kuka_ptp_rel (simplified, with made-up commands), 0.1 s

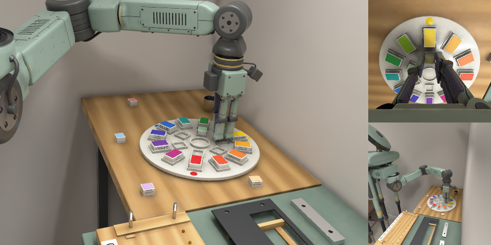R joints -64 101 82 104 79 94 -42, 708 86 47, 2 0 -100, 0 -100 0, 24. Torso joints 565. Camera 291 -616 438, 38 82 -43, 92 -38 8

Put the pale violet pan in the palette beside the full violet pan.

PTP_REL {A1 -0.66, A2 0.03, A3 -1.41, A4 2.34, A5 -0.89, A6 0.82, A7 -1.96}
